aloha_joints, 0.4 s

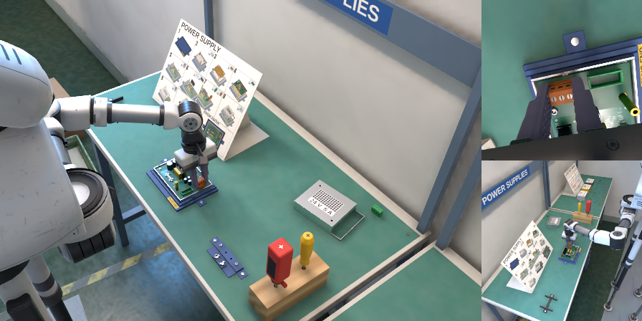R joints -94 94 100 115 84 76 65, 597 241 44, 2 -13 -99, -100 -10 -1, 22. Torso joints 671. Base. Camera 211 -682 1094, 35 62 -70, 87 -49 0
[-1.642, 1.642, 1.741, 2.007, 1.463, 1.325, 1.140, 0.20, 0.671, 0.000, 0.000, 0.000]

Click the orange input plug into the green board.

[-1.632, 1.626, 1.770, 1.994, 1.488, 1.312, 1.141, 0.00, 0.670, 0.000, 0.000, 0.000]
